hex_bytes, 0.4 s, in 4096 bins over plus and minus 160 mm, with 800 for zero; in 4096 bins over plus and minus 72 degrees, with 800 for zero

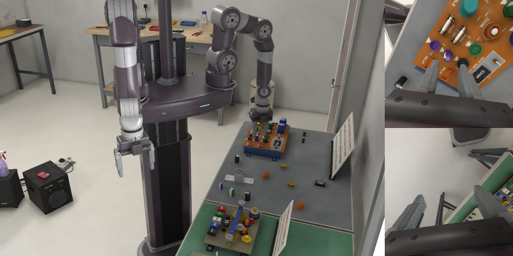R -195 692 1010, 0 100 0, 91 0 40, 94. L 303 850 1524, -1 100 3, 99 1 10, 38. Base. Camera 938, -1 47 88, 100 1 0

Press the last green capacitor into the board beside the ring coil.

7FD7FD8028008008000003BE8C37877F1809702979800800800
